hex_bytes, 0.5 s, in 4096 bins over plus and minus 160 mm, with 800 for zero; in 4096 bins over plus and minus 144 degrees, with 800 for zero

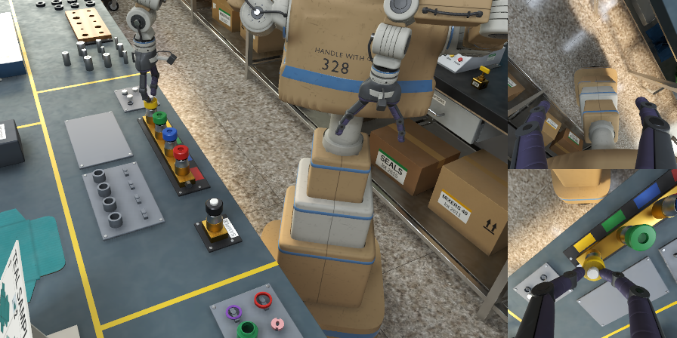R -280 716 1229, 0 100 0, -22 0 -98, 21, tips 0 -19 146, 0 18 146. L 305 635 940, 0 100 0, -99 0 15, 126, tips 0 75 146, 0 -74 147. Base. Camera 828, 2 63 78, 100 -4 0

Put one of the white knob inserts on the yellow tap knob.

7FA8057C1800800800CD2800800800800810807800800800800800800000800800800800800800800800800
